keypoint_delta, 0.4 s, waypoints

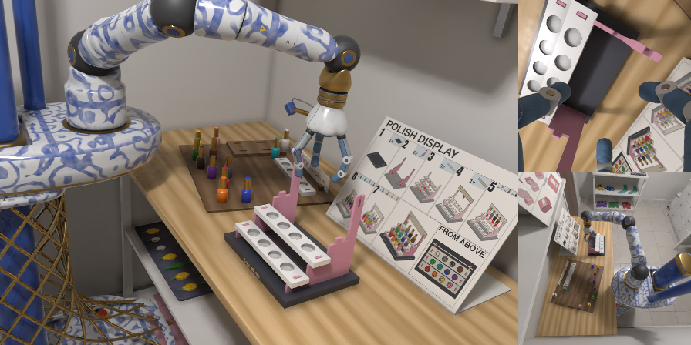R 168 425 950, -5 100 -2, 88 5 47, 75, tips 0 -45 147, 40 23 147, -40 23 147. Base. Camera 626, 4 42 90, 100 -10 0

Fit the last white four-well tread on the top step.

R502463583505502509501498497t500499500i500500500m500500500 B500500500
